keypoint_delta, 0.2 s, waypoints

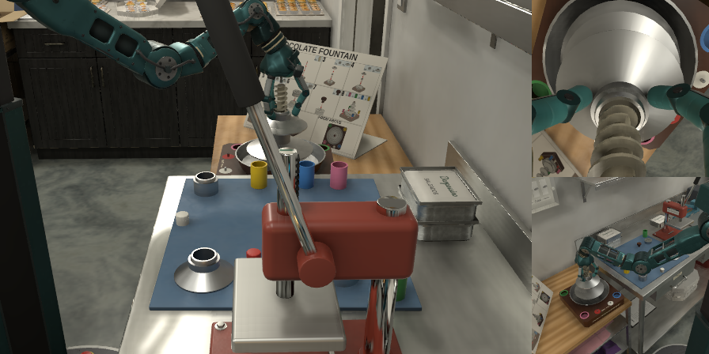R 36 481 1405, 1 100 0, -100 1 7, 54, tips 0 -36 153, 31 18 153, -30 17 153. Base. Camera 1458, 0 43 90, 100 0 0

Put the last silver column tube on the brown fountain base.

R500500500509500499491500501t500497500i503502500m495502500
